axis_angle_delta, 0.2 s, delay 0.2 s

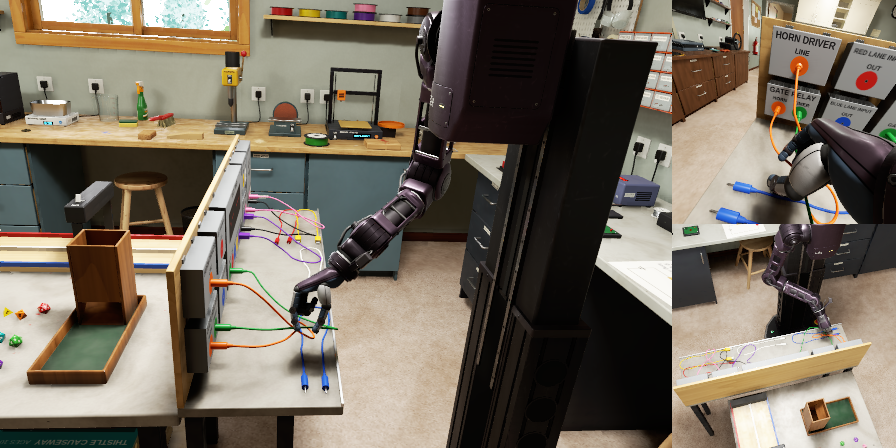R 325 38 92, 12 49 -87, 99 -16 4, 11, tips 13 22 104, 13 56 106, 6 36 62, -8 34 55, -18 33 50. Base. Camera 360 808 611, -9 -92 -38, -100 8 6

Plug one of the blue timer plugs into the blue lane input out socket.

position: 0.1 2.0 -4.8; rotation: -0.03 -0.44 0.90 5.5; gripper: 1.1; thumb: 0.0 0.0 0.0; index: 0.0 0.0 -0.1; middle: 0.0 0.0 0.0; ring: 0.0 0.0 0.0; little: 0.1 0.0 -0.1
